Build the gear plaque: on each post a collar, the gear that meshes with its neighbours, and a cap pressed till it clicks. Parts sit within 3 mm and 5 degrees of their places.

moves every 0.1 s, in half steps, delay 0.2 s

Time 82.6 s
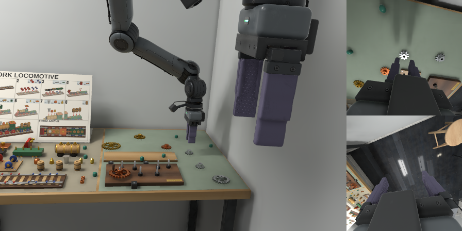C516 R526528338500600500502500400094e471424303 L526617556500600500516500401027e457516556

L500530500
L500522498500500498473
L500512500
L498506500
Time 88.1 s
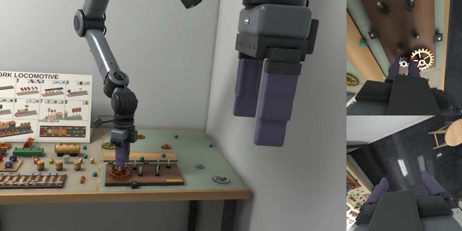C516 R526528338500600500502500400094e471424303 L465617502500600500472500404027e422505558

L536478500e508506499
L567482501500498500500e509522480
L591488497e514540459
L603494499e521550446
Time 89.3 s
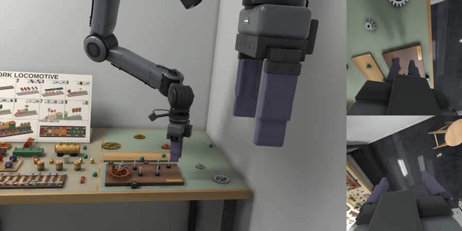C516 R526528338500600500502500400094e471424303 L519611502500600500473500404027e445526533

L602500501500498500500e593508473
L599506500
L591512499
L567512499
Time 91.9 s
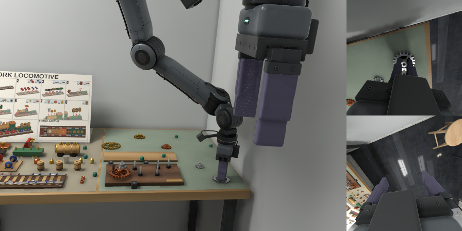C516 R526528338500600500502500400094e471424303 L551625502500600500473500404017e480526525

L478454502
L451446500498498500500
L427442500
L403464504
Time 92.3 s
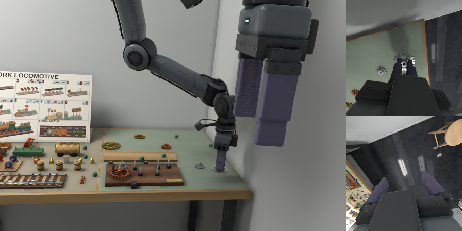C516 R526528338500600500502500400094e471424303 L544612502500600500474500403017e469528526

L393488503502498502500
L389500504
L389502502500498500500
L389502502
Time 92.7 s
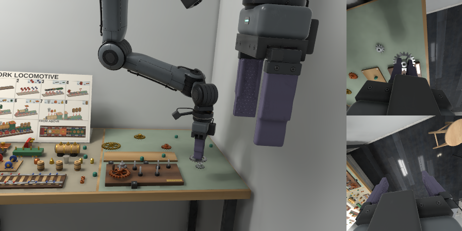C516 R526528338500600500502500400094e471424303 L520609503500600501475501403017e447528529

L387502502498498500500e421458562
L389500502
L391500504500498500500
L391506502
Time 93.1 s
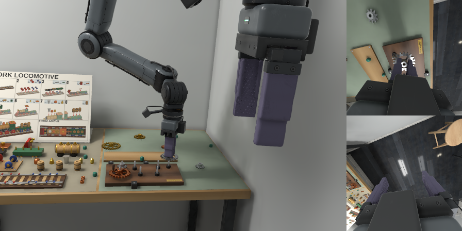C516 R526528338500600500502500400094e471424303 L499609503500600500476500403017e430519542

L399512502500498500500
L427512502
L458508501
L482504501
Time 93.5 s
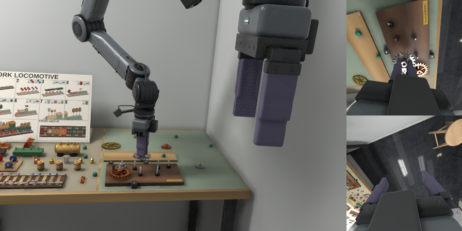C516 R525528338500600500502500400094e471424303 L477611504500600500478500403017e422508555

L494502501
hold
hold
L502510500
L502518500500502500500
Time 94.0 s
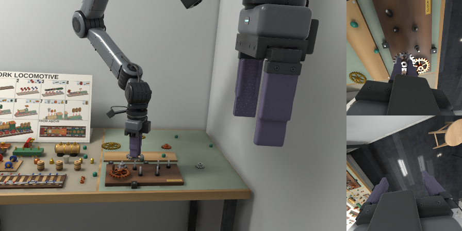C516 R526528338500600500502500400094e471424303 L475611504500600500478500403017e422506556

L502520498
L500518500
L500520500
L500522500
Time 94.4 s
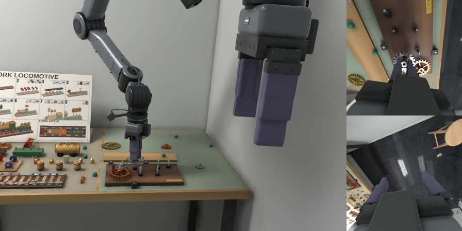C516 R526528338500600500502500400094e471424303 L476615504500600500477500403017e423508555

L500520500
L500516500
L500510500
L500506500500500500510
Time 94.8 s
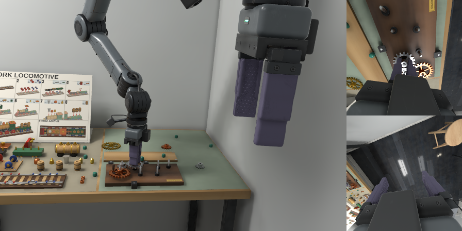C516 R525528338500600500502500400094e471424303 L476620504500600500477500403017e425510554

L500504500
hold
hold
hold
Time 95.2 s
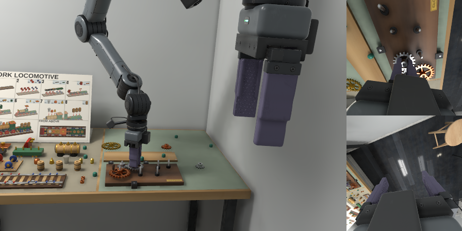C516 R526528338500600500502500400094e471424303 L476621504500600500477500403019e425510554

hold
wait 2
L500490500
L500482500
L500474500
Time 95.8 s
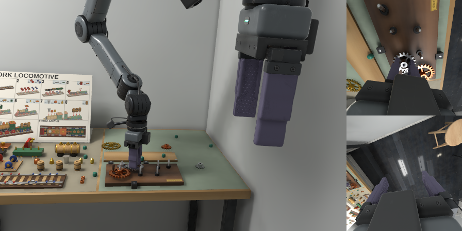C516 R526528338500600500502500400094e471424303 L476620504500600500477500403027e425510554

L501470504
L507472519
L516476538
L527482566
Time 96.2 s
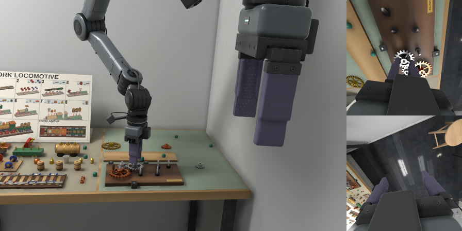C516 R525528338500600500502500400094e471424303 L476615505500600500477500403027e423507556

L537488591e508484525
L541494603
L543498602
L541502603
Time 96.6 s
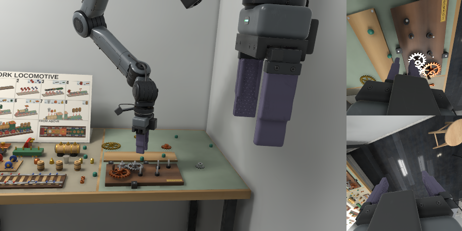C516 R526528338500600500502500400094e471424303 L483611521500600500477500403027e424504561

L544500604
L544500604
L543502600
L541506599
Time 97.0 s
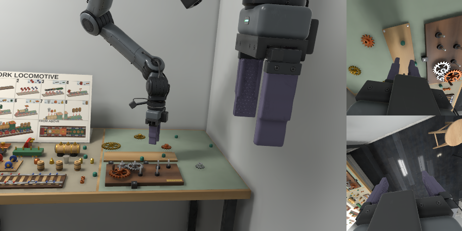C516 R526528338500600500502500400094e471424303 L492611544500600500477500403027e431501567

L537512591
L527514566
L516512538
L507506517
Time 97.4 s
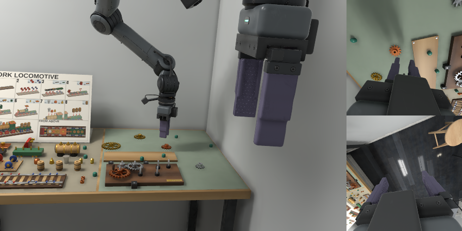C516 R526528338500600500502500400094e471424303 L501613564500600500477500403027e439501570

hold
hold
hold
L500522502
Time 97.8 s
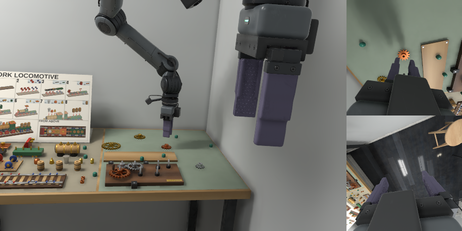C516 R526528338500600500502500400094e471424303 L502614568500600500477500403027e440502570

L501542504
L500546500
L500538500
L500528500
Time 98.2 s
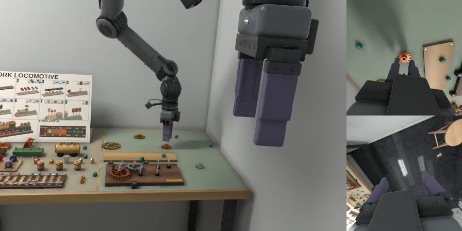C516 R526528338500600500502500400094e471424303 L502622568500600500477500403027e443505567

L500522498500498500473
L500512500
L500506500500500500500
hold
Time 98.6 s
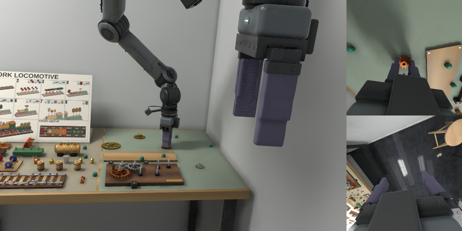C516 R526528338500600500502500400094e471424303 L502626568500600500478500402020e444508565

hold
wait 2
L500480500
L500460498
L497456494500502500500
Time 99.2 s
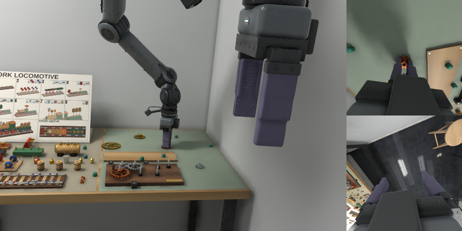C516 R526528338500600500502500400094e471424303 L502626568500600500478500403017e444507566

L495456483
L490448461500502500500
L485440444500504500500
L477460425
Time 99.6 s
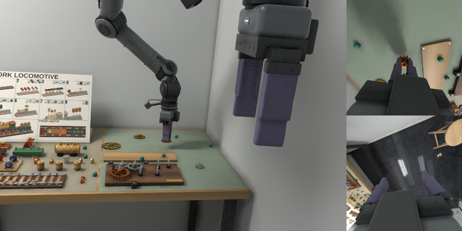C516 R526528338500600500502500400094e471424303 L502616565500600500477500403017e438502569

L475486411498504500500
L474500403498506500500
L476500403
L474500405500504500500
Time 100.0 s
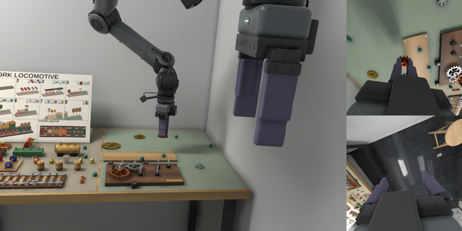C516 R526528338500600500502500400094e471424303 L496609547500600500473500404017e432502567

L474500405500504500500
L474500405500504500500
L474500405500504500500
L474500403500504500500
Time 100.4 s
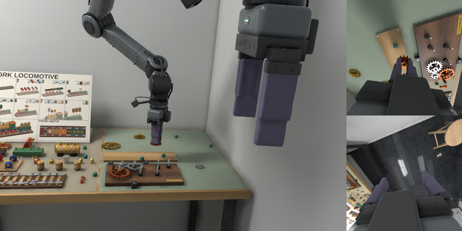C516 R525528338500600500502500400094e471424303 L491609527500600500470500404017e428506561

L474500405500504500500
L475504409500504500500
L478510416498504498500
L484512438498504498500
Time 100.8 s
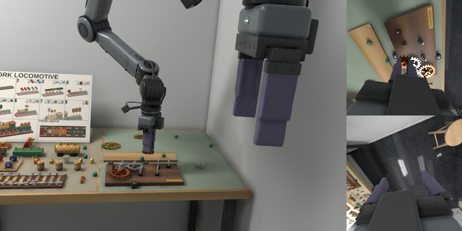C516 R526528338500600500502500400094e471424303 L485609505500600500468500405017e427510555

L490508463500504500500
L495504485
hold
hold
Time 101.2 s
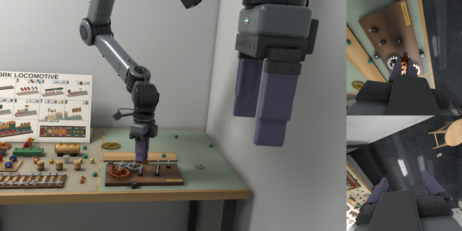C516 R525528338500600500502500400094e471424303 L482611494500600500465500406017e430513553

L500500500
hold
L500510500
L500518500
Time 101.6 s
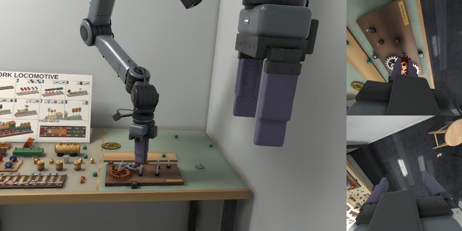C516 R525528338500600500502500400094e471424303 L481611494500600500465500406017e430513553

L502520498
L500518500
L500520500
L500522500
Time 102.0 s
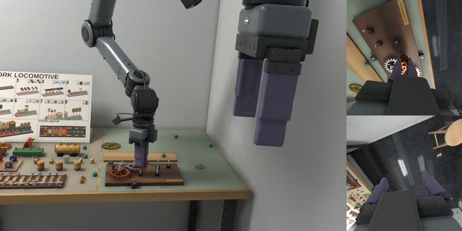C516 R526528338500600500502500400094e471424303 L481616493500600500465500406017e432514552

L500520500
L500516500
L500510500
L500506500500500500510
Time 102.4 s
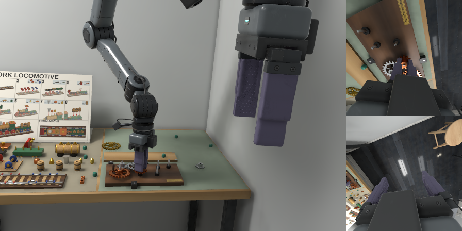C516 R526528338500600500502500400094e471424303 L482620493500600500465500406017e433515551

L500504500
hold
hold
hold
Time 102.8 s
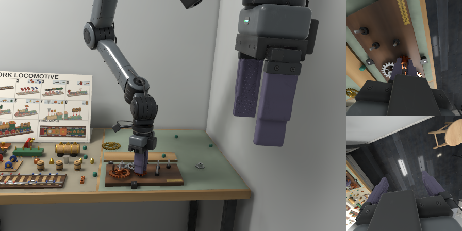C516 R526528338500600500502500400094e471424303 L481621493500600500465500406027e433515551

hold
L500490500
L500480500
L500474500
L498472502
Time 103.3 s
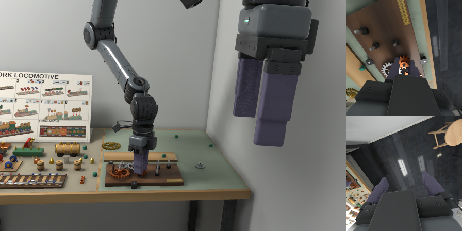C516 R526528338500600500502500400094e471424303 L482619493500600500465500406027e433515551

L490472516e491482522
L481476534
L467482560
L454488580
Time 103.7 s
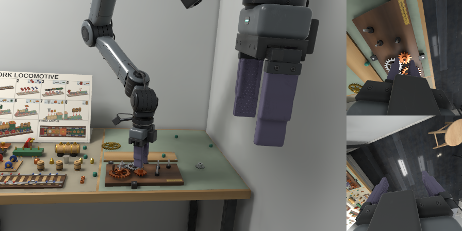C516 R526528338500600500502500400094e471424303 L480613496500600500465500406027e430511556

L448494592
L450498591
L450500591
L448500592
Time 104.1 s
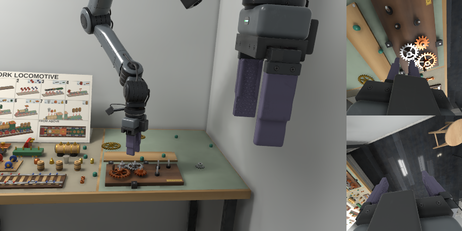C516 R526528338500600500502500400094e471424303 L469611516500600500465500406027e427497569

L448502592
L450502591
L450500591
L448500592
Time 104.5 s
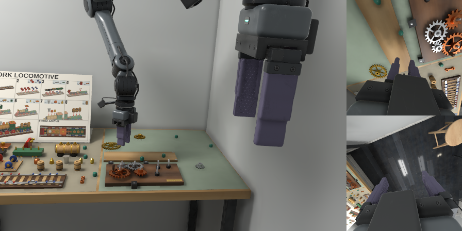C516 R526528338500600500502500400094e471424303 L458611536500600500465500406027e428482579

L452506589
L454514580e521476517
L467514558e522486513
L482510535e513496506
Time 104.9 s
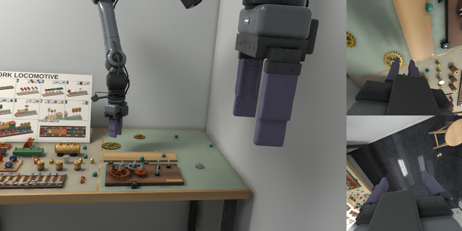C516 R526528338500600500502500400094e471424303 L448612554500600500465500406027e431473584

L490506514
L497502505
hold
hold
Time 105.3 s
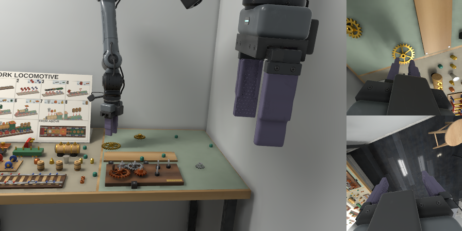C516 R526528338500600500502500400094e471424303 L445614560500600500465500406027e433473585

L500522502
L502542502
L500546498
L500538500
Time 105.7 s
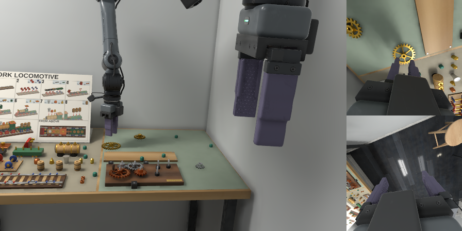C516 R526528338500600500502500400094e471424303 L445619561500600500465500406027e431477583

L500530500
L500522500500500500473
L500512500
L500504500
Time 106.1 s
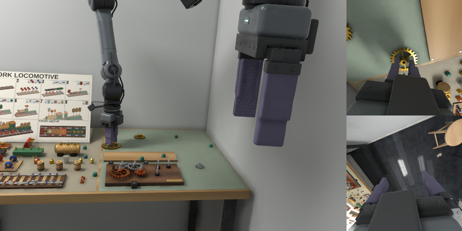C516 R526528338500600500502500400094e471424303 L445626561500600500465500406027e429484579

hold
hold
L500500500
hold
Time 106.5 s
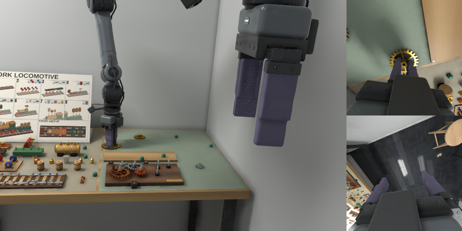C516 R526528338500600500502500400094e471424303 L445626561500600500465500406017e428484578

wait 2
L500480502
L500460500
L507454495
L513454482
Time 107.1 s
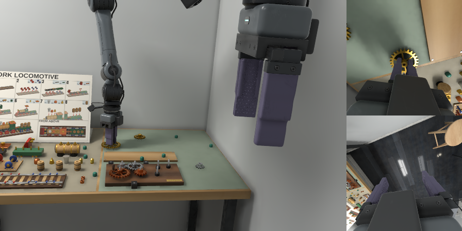C516 R526528338500600500502500400094e471424303 L445622561500600500465500406017e429480581

L527446465500498500500
L540440449
L556460434
L562488421
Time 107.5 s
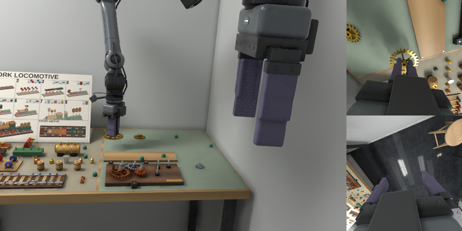C516 R525528338500600500502500400094e471424303 L450610554500600500466500406017e434472585

L565500414
L565500416500498500500
L566500420
L566500418
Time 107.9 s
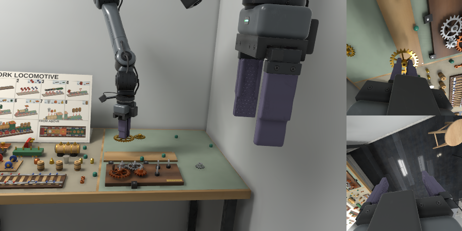C516 R526528338500600500502500400094e471424303 L464609536500600500466500406017e432482581

L565500416
L563500417
L564500419500498500500
L564500421
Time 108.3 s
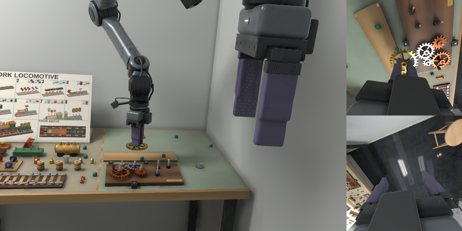C516 R526528338500600500502500400094e471424303 L480609515500600500467500406017e433499570

L564506421
L559510425
L542510445
L525508469
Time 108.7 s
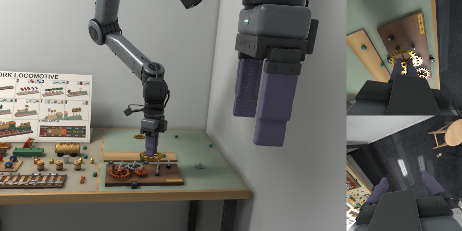C516 R526528338500600500502500400094e471424303 L493610498500600500467500405017e438514555

L510506488
hold
hold
hold
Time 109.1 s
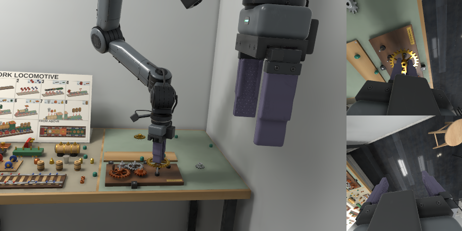C516 R525528338500600500502500400094e471424303 L496611496500600500467500405017e440517551

L500508500500498500500
L500518500
L500520502
L500516502
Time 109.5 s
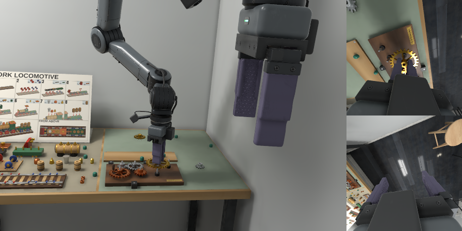C516 R525528338500600500502500400094e471424303 L495614496500600500468500405017e441518551

L500520500
L500522500
L500520500
L500514500
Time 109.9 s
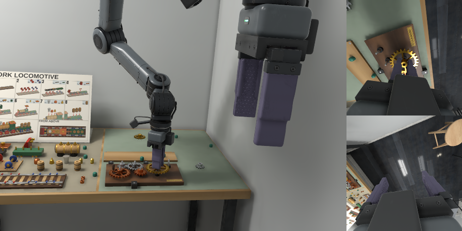C516 R526528338500600500502500400094e471424303 L495618496500600500468500405017e443518551

L500510500
L500508500500500500510
hold
hold
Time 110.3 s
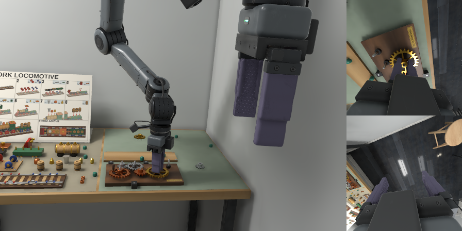C516 R526528338500600500502500400094e471424303 L496621496500600500468500405017e444519550

hold
hold
hold
hold
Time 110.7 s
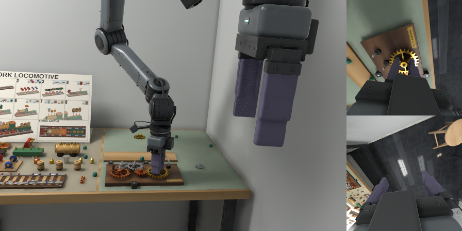C516 R526528338500600500502500400094e471424303 L496621496500600500468500405027e444519550

hold
L500492500
L500482500e499496506
L500474502
L502470502
L511472508
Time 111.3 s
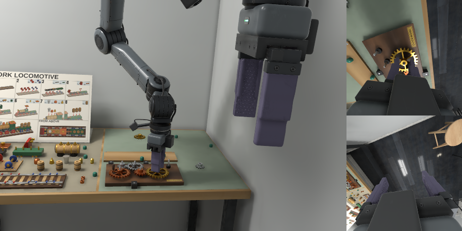C516 R526528338500600500502500400094e471424303 L496617496500600500468500405027e443518551

L530478521
L551482538
L567488550
L576494556
